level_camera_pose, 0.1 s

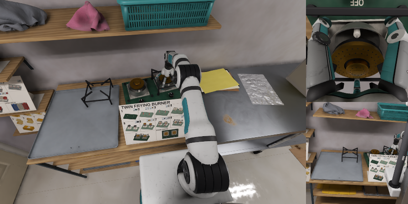R 113 787 810, -3 100 10, -79 -8 61, 158, tips 0 -95 143, 94 -31 141, 54 75 145, -53 74 145, -89 -29 144. Base. Camera 896, 0 81 59, 100 0 0
R528697453497600510421492561158t500500500i500500500m500500500r500500500l500500500 B500500500

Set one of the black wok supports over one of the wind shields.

R528696453496599514421488561158t500503502i495501503m501500500r499501500l500500501
